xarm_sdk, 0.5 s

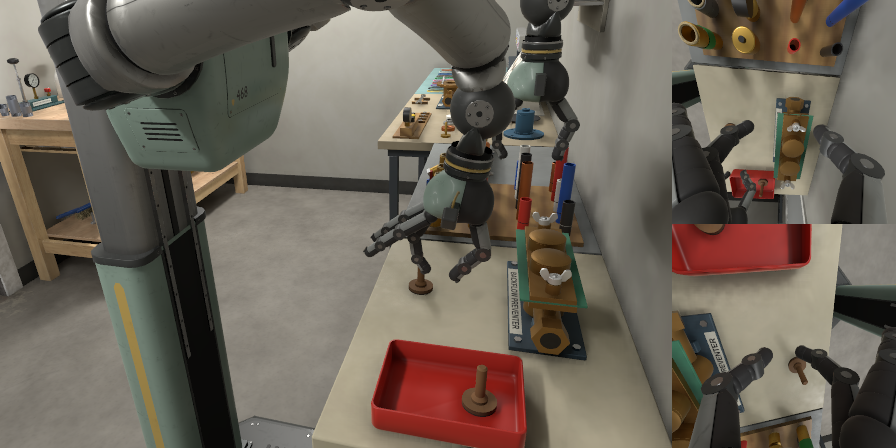R 431 -77 99, -17 0 -98, -98 0 17, 25, tips 0 -22 145, 23 102 129, 0 21 147, -23 102 129. L 551 157 209, 0 0 -100, 100 1 0, 69, tips 0 44 145, 23 -102 129, 0 -43 147, -23 -102 129. Base. Camera 483 -725 468, -28 86 -42, 96 28 -5
right.set_servo_cartesian([431.1, -77.2, 99.4, 169.9, 0.1, -89.9])
right.set_gripper_position(172)
right.move_thumb(0.0, -22.4, 144.6)
right.move_index(23.0, 102.4, 129.2)
right.move_middle(0.0, 20.8, 146.8)
right.move_ring(-23.0, 102.1, 129.2)
left.set_servo_cartesian([550.5, 156.6, 208.6, 179.8, 0.0, 90.3])
left.set_gripper_position(466)
left.move_thumb(0.0, 44.0, 145.1)
left.move_index(23.0, -102.4, 129.4)
left.move_middle(0.0, -42.8, 146.7)
left.move_ring(-23.0, -102.5, 129.2)
base.move(0.0, 0.0, 0.0)

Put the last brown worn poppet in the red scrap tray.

right.set_servo_cartesian([394.9, 12.9, 93.4, 169.7, 0.5, -90.4])
right.set_gripper_position(171)
right.move_thumb(0.0, -22.1, 144.6)
right.move_index(23.0, 102.0, 129.7)
right.move_middle(0.0, 20.6, 146.5)
right.move_ring(-23.0, 101.7, 129.5)
left.set_servo_cartesian([550.7, 157.5, 208.7, 179.8, -0.1, 90.3])
left.set_gripper_position(471)
left.move_thumb(0.0, 44.5, 145.1)
left.move_index(23.0, -101.7, 129.2)
left.move_middle(0.0, -43.2, 146.7)
left.move_ring(-23.0, -102.2, 129.0)
base.move(-0.1, 0.1, 0.0)
